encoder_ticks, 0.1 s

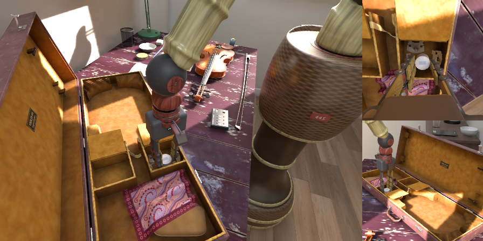R joints 44 50 22 74 0 34 90, 513 -460 52, 0 0 -100, -72 70 0, 37. Torso joints 332. Camera 836 -340 525, -71 -18 -68, -30 95 6
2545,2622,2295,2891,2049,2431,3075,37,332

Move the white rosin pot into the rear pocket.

2545,2579,2288,2910,2045,2457,3056,29,332
